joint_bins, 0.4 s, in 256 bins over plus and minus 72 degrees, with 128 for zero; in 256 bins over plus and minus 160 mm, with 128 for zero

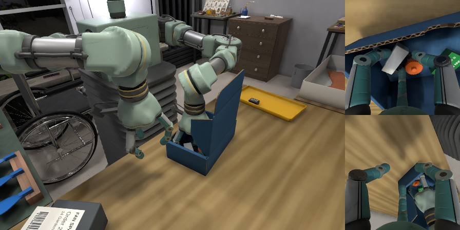R joints 117 48 -112 102 -96 98 89, 475 -247 145, -6 13 -99, -34 93 14, 58, tips 0 -37 146, 32 18 147, -32 19 146. L joints 86 0 -89 80 -130 109 161, 488 -84 20, 0 0 -100, -44 90 0, 44, tips 0 29 146, 29 -17 147, -23 -14 146. Torso joints 262. Base. Camera 806 -463 485, -61 56 -56, 70 71 -5

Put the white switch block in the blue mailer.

128 128 128 128 128 128 128 105 128 128 128 128 128 128 128 128 128 128 128 128 128 128 128 128 81 127 137 130 141 118 133 120 127 130 128 128 128 128
